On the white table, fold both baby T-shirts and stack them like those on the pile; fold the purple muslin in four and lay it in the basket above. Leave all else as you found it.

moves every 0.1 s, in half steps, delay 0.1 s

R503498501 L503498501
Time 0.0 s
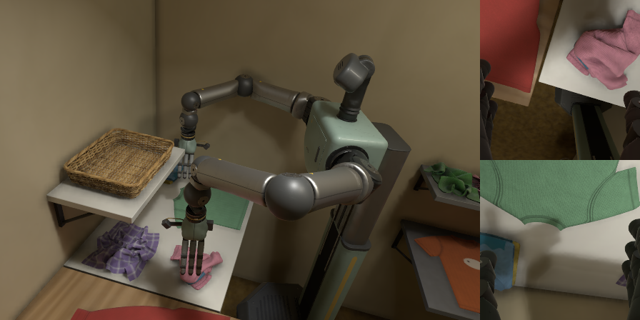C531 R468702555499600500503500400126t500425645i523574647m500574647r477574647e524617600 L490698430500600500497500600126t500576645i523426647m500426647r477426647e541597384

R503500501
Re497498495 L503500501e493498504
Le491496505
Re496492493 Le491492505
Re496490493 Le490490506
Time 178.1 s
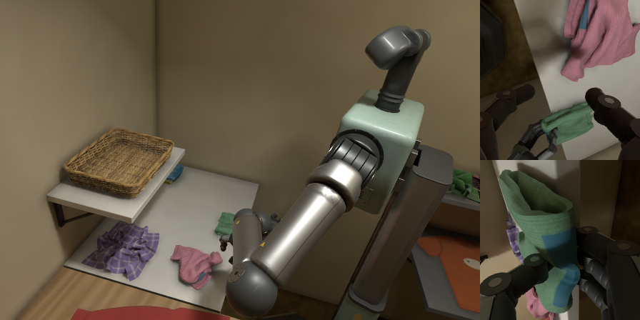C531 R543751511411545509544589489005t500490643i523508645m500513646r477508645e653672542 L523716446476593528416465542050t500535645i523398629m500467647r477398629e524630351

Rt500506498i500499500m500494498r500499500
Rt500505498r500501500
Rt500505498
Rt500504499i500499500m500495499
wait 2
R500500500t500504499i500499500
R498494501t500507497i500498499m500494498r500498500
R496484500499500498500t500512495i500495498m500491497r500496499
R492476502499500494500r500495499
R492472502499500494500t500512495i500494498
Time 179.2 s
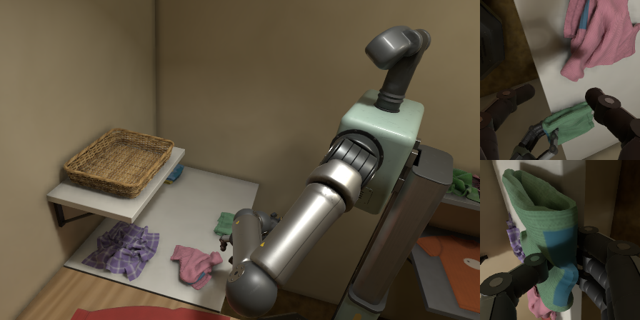C531 R542749511412547509546588488004t500491644i523508646m500512647r477507645e653672543 L523716446476593528416466542050t500535645i523398629m500467647r477398629e524630351

R489470504499500494500m500490497
R480468505497500490500
R472468507497500488500t500512494i500495498m500489496r500497498
R467468507497502488500
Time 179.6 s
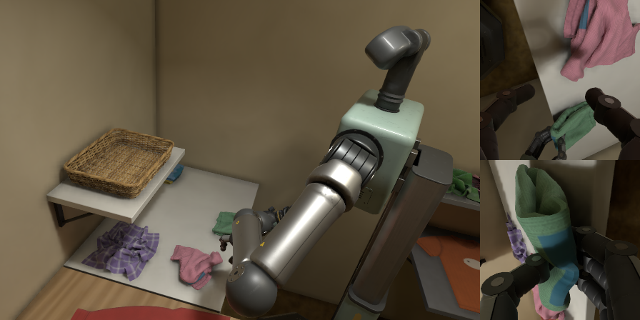C531 R538743512415553508551585487003t500492644i523506645m500513647r477506645e652670547 L523716446476593528416465542050t500535645i523398629m500467647r477398629e524630351

R467468507498502489500t500507497i500498499m500491497r500499500
R467466507497500490500t500504499i500499500m500493498r500501501
R470468508496500489500i500499500
R470468508497502488500i500499500
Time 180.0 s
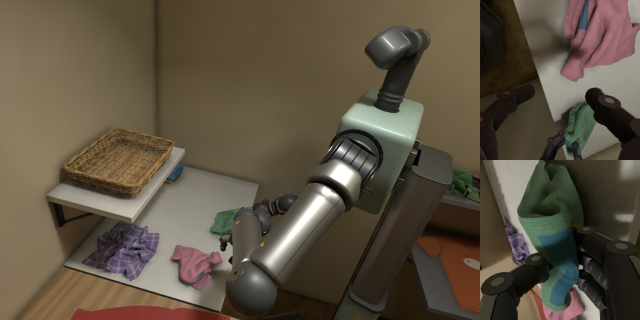C531 R531736514420560508558580485004t500491644i523507646m500513647r477506645e649668551 L523716446476593528416466542050t500535645i523398629m500467647r477398629e524630351

R469468506497502488500t500505498
R467468507496500489500i500498499
R468468509497500490500
R468466512497500490500
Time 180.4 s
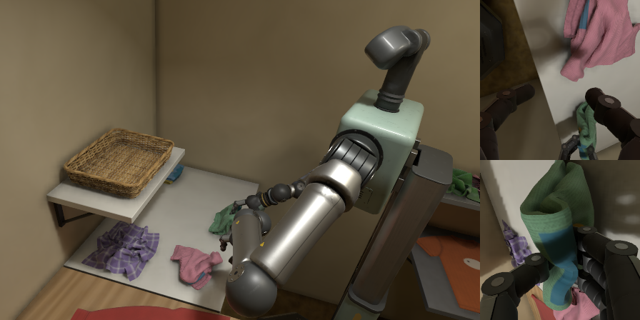C531 R524730516426567507565574483004t500491644i523507646m500513648r477507646e643667554 L523716446476593528416466542050t500535645i523398629m500467647r477398629e524630351

R468464512497500490500
R467464515498500492500
R471466514498500492500
R470466515498500492500
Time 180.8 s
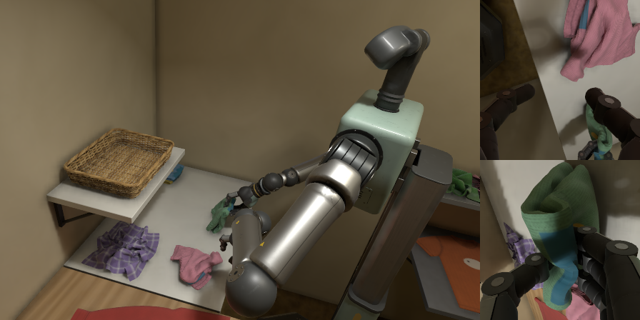C531 R517723518430572506570569482004t500491644i523507646m500513648r477507646e638666555 L523716446476593528416466542050t500535645i523398629m500467647r477398629e524630351

R469464514498500492500
R469464514498500492500e471508482
R469466514498500492500
R470466513497500490500
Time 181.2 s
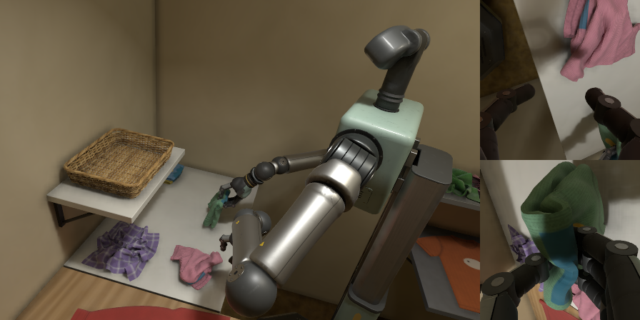C531 R510716521435576505574565480004t500491644i523507646m500513648r477507646e632667554 L523716446476593528416466542050t500535645i523398629m500467647r477398629e525630351

R469466514497500490500
R469466514498500492500
R478474510499500494500
R491486505
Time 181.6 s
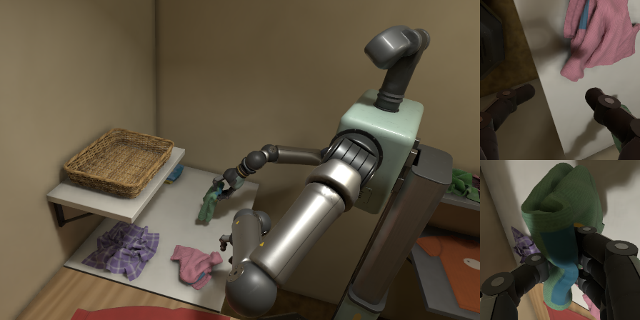C531 R503709524440580504577560479004t500491644i523507646m500513648r477507646e623669548 L523716446476593528416466542050t500535645i523398629m500467647r477398629e525630351

hold
hold
hold
R503498501
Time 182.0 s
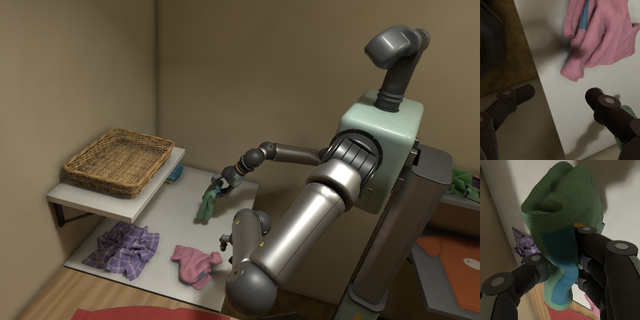C531 R502708525440580504578559479004t500491644i523507646m500513648r477507646e621669547 L523716446476593528416465542050t500535645i523398629m500467647r477398629e525630351

hold
hold
hold
hold
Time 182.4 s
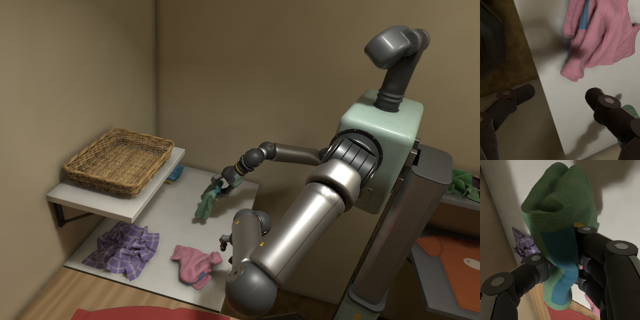C531 R502708525440580504578559479004t500491644i523507646m500513648r477507646e621669547 L523716446476593528416466542050t500535645i523398629m500467647r477398629e525630351

hold
hold
hold
hold
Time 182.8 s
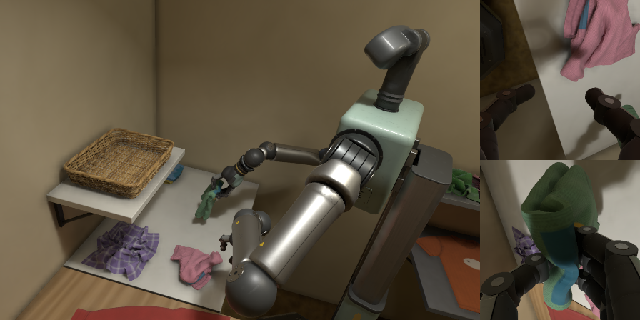C531 R502708525440580504578559479004t500491644i523507646m500513648r477507646e621669547 L523716446476593528416466542050t500535645i523398629m500467647r477398629e525630351

hold
hold
hold
hold
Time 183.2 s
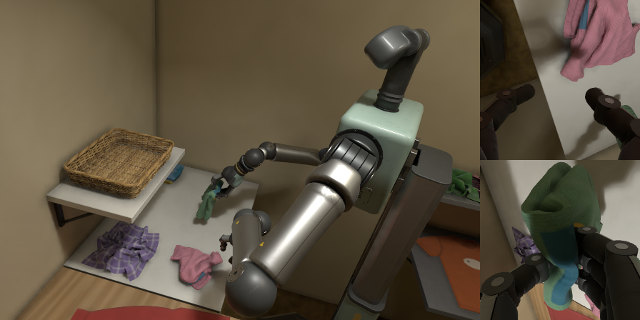C531 R502708525440580504578559479004t500491644i523507646m500513648r477507646e621669547 L523716446476593528416466542050t500535645i523398629m500467647r477398629e525630351

hold
hold
hold
hold
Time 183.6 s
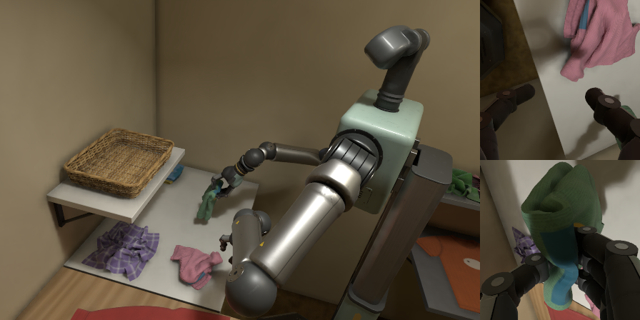C531 R502708525440580504578559479004t500491644i523507646m500513648r477507646e621669547 L523716446476593528416466542050t500535645i523398629m500467647r477398629e525630351

hold
hold
hold
hold
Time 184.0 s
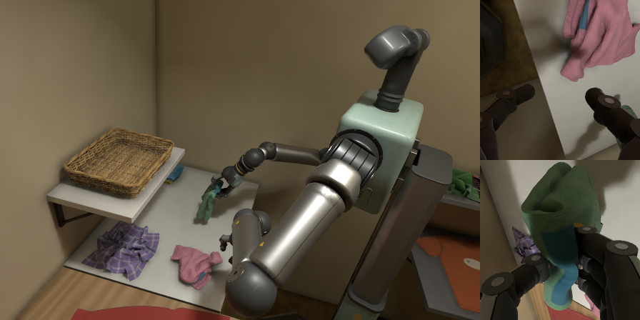C531 R502708525440580504578559479004t500491644i523507646m500513648r477507646e621669547 L523716446476593528416466542050t500535645i523398629m500467647r477398629e525630351

hold
hold
hold
hold
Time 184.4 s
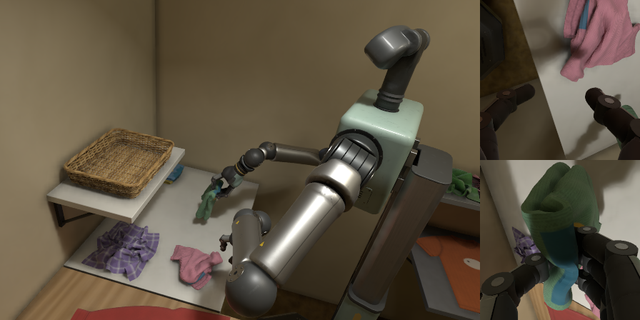C531 R502708525440580504578559479004t500491644i523507646m500513648r477507646e621669547 L523716446476593528416466542050t500535645i523398629m500467647r477398629e525630351

hold
hold
hold
hold
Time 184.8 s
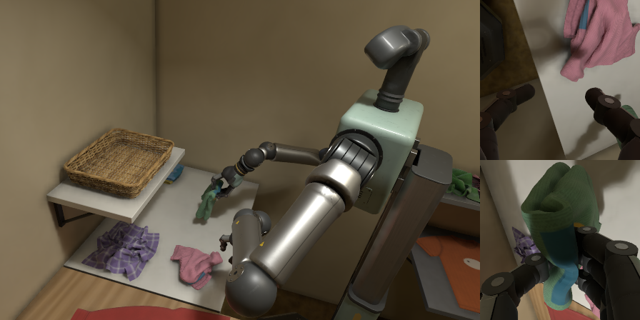C531 R502708525440580504578559479004t500491644i523507646m500513648r477507646e621669547 L523716446476593528416466542050t500535645i523398629m500467647r477398629e525630351

hold
hold
hold
hold
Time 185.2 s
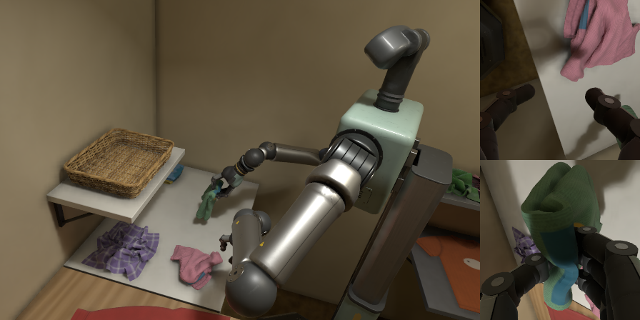C531 R502708525440580504578559479004t500491644i523507646m500513648r477507646e621669547 L523716446476593528416466542050t500535645i523398629m500467647r477398629e525630351

hold
hold
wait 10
R503496510492512502500
R501496518485524502500
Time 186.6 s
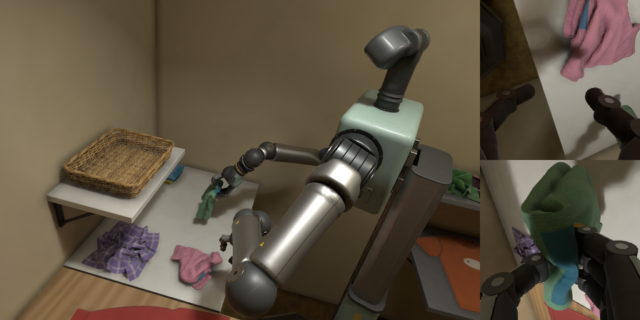C531 R502708525440580504578559478004t500491644i523507646m500513648r477507646e621669547 L523716446476593528416466542050t500535645i523398629m500467647r477398629e525630351

R500496521480528502500
R499494519481530504500
R500494521483530503500
R500494521483530503500
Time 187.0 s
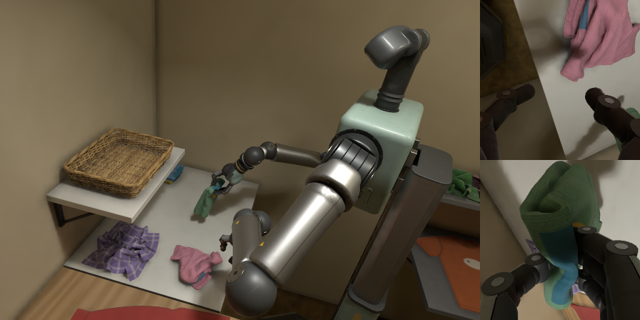C531 R502707529440580505569556454004t500491644i523507646m500513648r477507646e623671544 L523716446476593528416466542050t500535645i523398629m500467647r477398629e525630351

R500494521483528503500e503512473
R499494519483528503500
R500494521483530503500
R500494521480530502500
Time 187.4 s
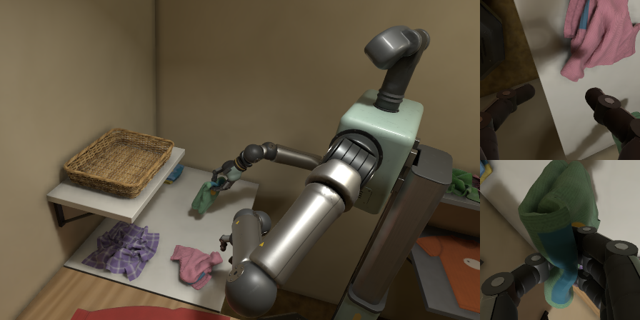C531 R501706534440579508556549433004t500491644i523507646m500513648r477507646e623673538 L523716446476593528416466542050t500535645i523398629m500467647r477398629e525630351

R500496521480528502500
R499494519483530503500
R500494521483530503500
R500494521483528503500
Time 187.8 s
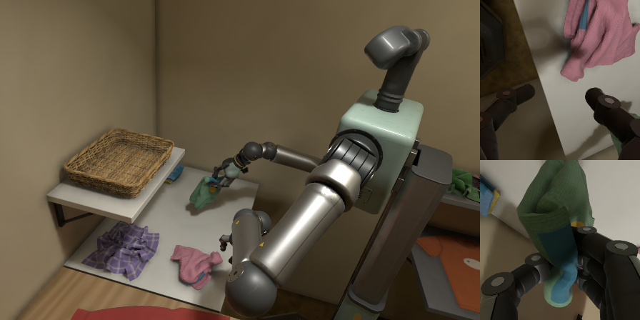C531 R500706538440580510539539417004t500491644i523507646m500513648r477507646e623674534 L523716446476593528416466542050t500535645i523398629m500467647r477398629e525630351

R500494521483530503500
R500494521481530504500
R500494521481530504500
R500494521482530501500
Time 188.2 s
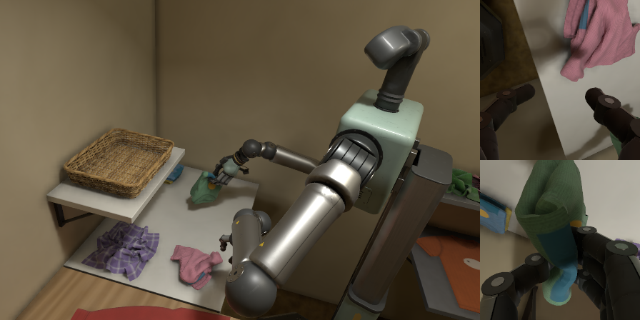C531 R500705543441580511519527406004t500491644i523507646m500513648r477507646e622675529 L523716446476593528416466542050t500535645i523398629m500467647r477398629e525630351

R499494522482530501500
R499494522483528503500
R500494521481528504500
R500494521481530504500
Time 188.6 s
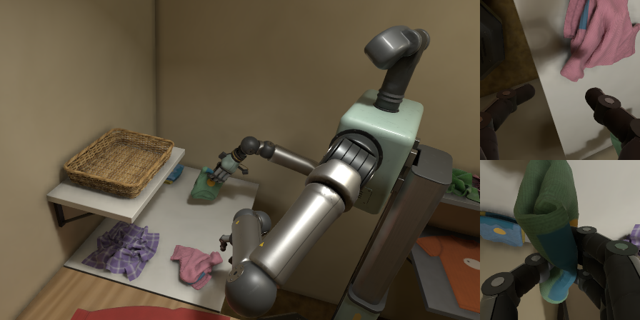C531 R499704547443581513497514401004t500491644i523507646m500513648r477507646e620676525 L523716446476593528416466542050t500535645i523398629m500467647r477398629e525630351

R499494519483530503500
R500494521483530503500
R500496521481528504500
R501496522483528507500
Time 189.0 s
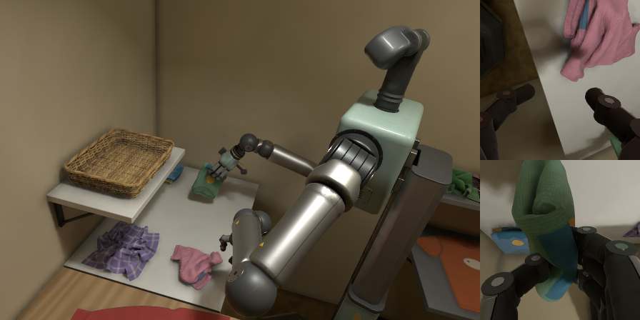C531 R499703551444581514475500403004t500491644i523507646m500513648r477507646e617676522 L523716446476593528416466542050t500535645i523398629m500467647r477398629e525630351

R500494521483530507500e492500479
R502494520482530508500e490500478
R502496520482530508500t500506497m500492497r500498499
R501496522484530509500t500505498m500493498r500499500
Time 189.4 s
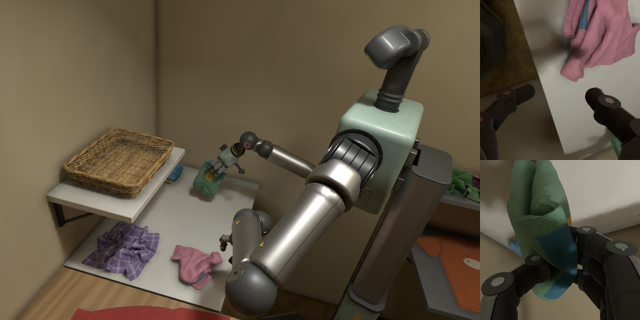C531 R498702556442580515455485412004t500491644i523506646m500513648r477507646e615676517 L523716446476593528416466542050t500535645i523398629m500467647r477398629e525630351

R500494521484528509500
R500496521482528508500
R500496521482530508500
R500494521483530510500
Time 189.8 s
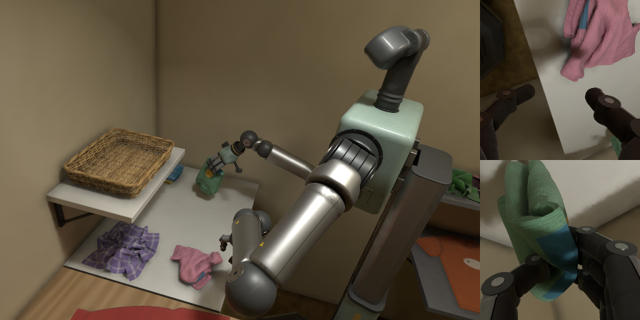C531 R498702560441579517439471427004t500491644i523506646m500512648r477507646e614676515 L523716446476593528416466542050t500535645i523398629m500467647r477398629e524630351

R503494521484528509500
R503494521483528507500
R501494522482530508500
R500496521482530508500
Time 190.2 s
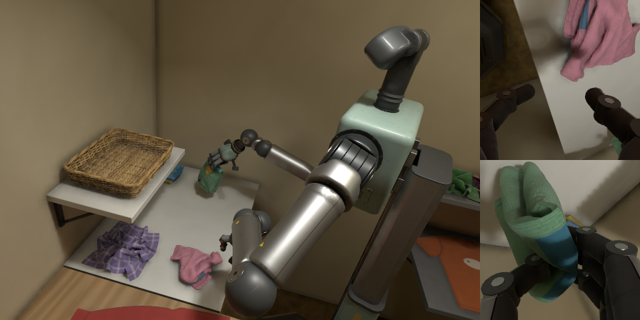C531 R498701565440578520427458446004t500491644i523506646m500512648r477507646e612675512 L523716446476593528416466542050t500535645i523398629m500467647r477398629e524630351

R500496521483528507500e489496502
R500494521484530509500r500499499e491496505
R500494521483530510500e492496507
R500494521482528508500e492498509
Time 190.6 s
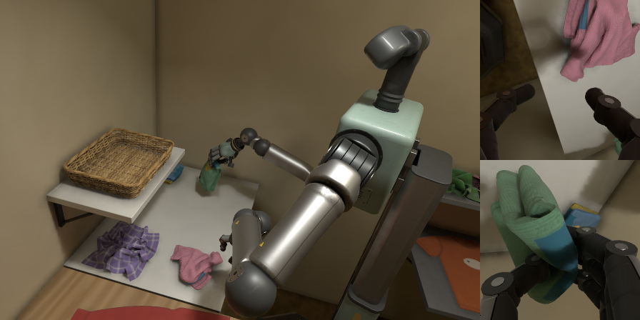C531 R497701569440577523421447469004t500491644i523506646m500512648r477507646e609674511 L523716446476593528416466542050t500535645i523398629m500467647r477398629e525630351

R501494522482528508500e488496507
R502496520482530508500e490496506
R500496521482530508500e492496509
R500496521483528507500e489496509
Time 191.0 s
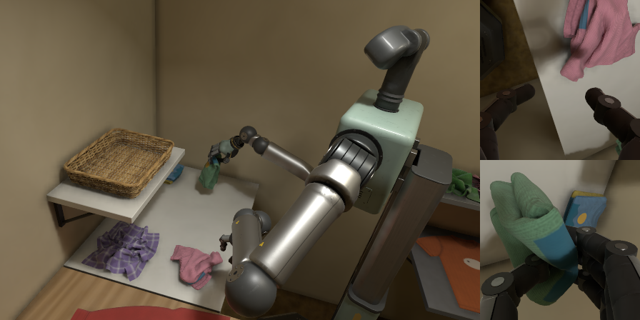C531 R497700574441576525420440495004t500491644i523506646m500512648r477507645e608674512 L523716446476593528416466542050t500535645i523398629m500467647r477398629e525630351

R501494522484528509500e488494507
R502494520484526509500e492496509
R503496512490518506500e494498510
hold
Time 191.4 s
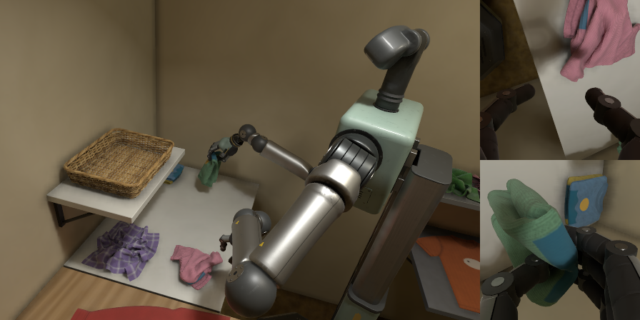C531 R496699578441576528425436517004t500491644i523506646m500512648r477507645e606673514 L523716446476593528416466542050t500535645i523398629m500467647r477398629e525630351

hold
hold
hold
hold
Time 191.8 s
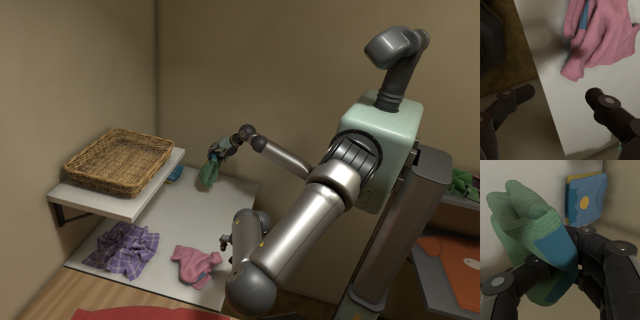C531 R496699578441576528426436518004t500491644i523506646m500512648r477507645e606673515 L523716446476593528416466542050t500535645i523398629m500467647r477398629e525630351

hold
hold
hold
hold
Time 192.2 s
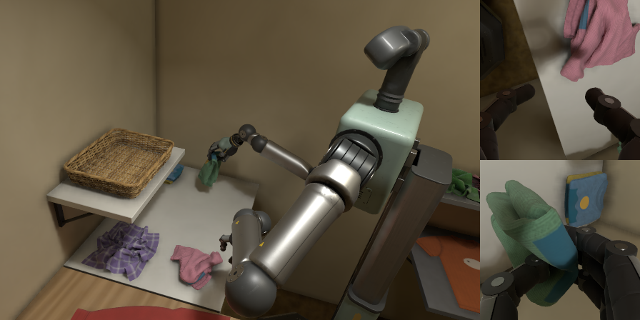C531 R496699578441576528426436518004t500491644i523506646m500512648r477507645e606673515 L523716446476593528416466542050t500535645i523398629m500467647r477398629e524630351

hold
hold
hold
hold
hold
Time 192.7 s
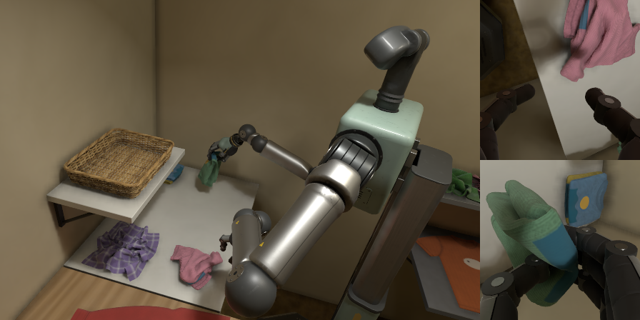C531 R496699578441576528426436518004t500491644i523506646m500512648r477507645e606673515 L523716446476593528416466542050t500535645i523398629m500467647r477398629e524630351

hold
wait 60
Re501500509
Re505500516
hold
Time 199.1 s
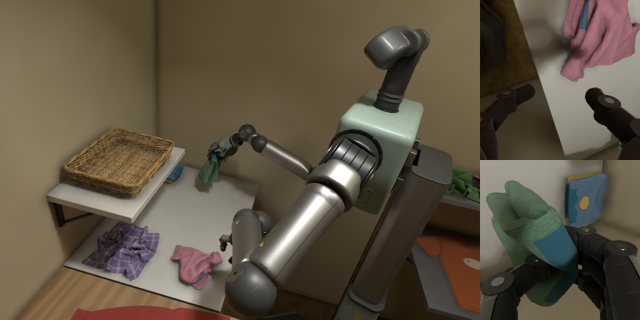C531 R496699578441576528425436518004t500491644i523506646m500512648r477507645e606673515 L523716446476593528416466542050t500535645i523398629m500467647r477398629e524630351

hold
hold
hold
B504500500
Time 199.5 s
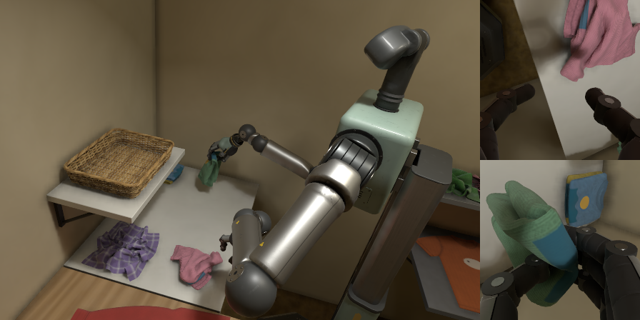C531 R496699578441576528426436518004t500491644i523506646m500512648r477507645e607673516 L523716446476593528416466542050t500535645i523398629m500467647r477398629e525630351

B513500500
B524500500
B535500500
B544500500
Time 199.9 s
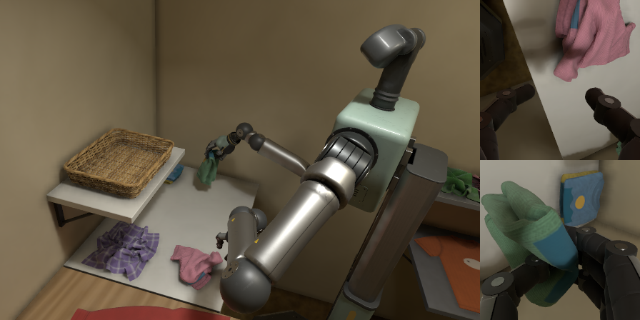C531 R491698581441576528426435518004t500491644i523506645m500512648r477507645e602673519 L518716449475593528416465542050t500535645i523398629m500467647r477398629e520630353

B550500500
B552500501
B551500501
B549500500
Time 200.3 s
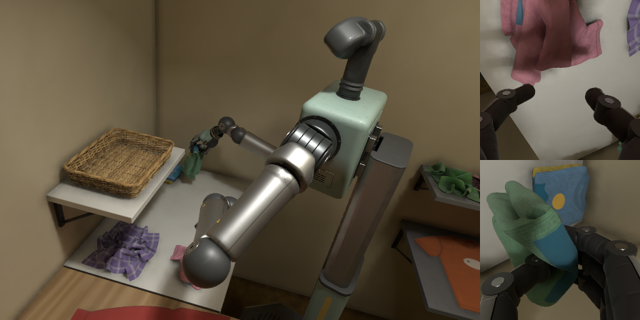C531 R471700593441576528425436518004t500491644i523506646m500512648r477507645e585673530 L498716461476593528416466542050t500535645i523398629m500467647r477398629e503630364

B542500500
B535500500
B526500500
B515500500
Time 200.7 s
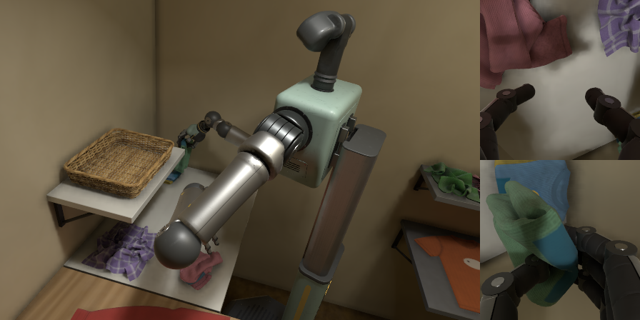C531 R456699602441576528425436518004t500491644i523506646m500512648r477507645e569673539 L484716470476593528416466542050t500535645i523398629m500467647r477398629e487630374

hold
hold
hold
hold
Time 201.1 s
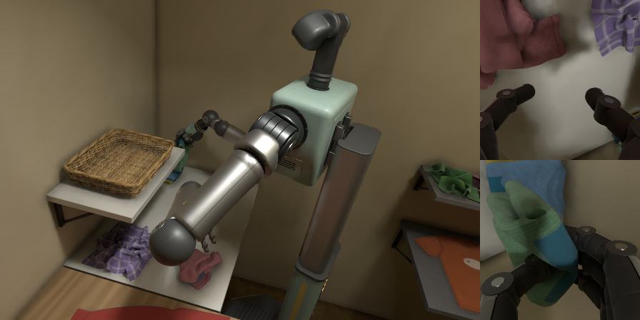C531 R455699603441576528426436518004t500491644i523506646m500512648r477507645e566673541 L483716471476593528416465542050t500535645i523398629m500467647r477398629e483630375

hold
hold
hold
hold
